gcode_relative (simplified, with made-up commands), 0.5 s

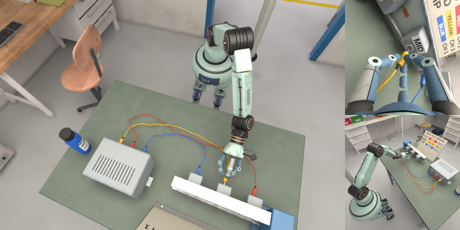R 692 263 73, 89 2 -45, 25 -86 44, 12, tips 0 -13 145, 10 6 145, -13 11 146. Base. Camera 955 168 1005, -44 -24 -87, -38 92 -7

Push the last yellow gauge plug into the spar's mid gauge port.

G91 G1 X-0.2 Y-0.1 Z-1.3 A0.2 B-1.3 C0.0 S12.5
M100 (thumb) 0.0 -1.0 1.1
M100 (index) -0.2 0.9 -0.2
M100 (middle) -1.1 0.0 -0.1
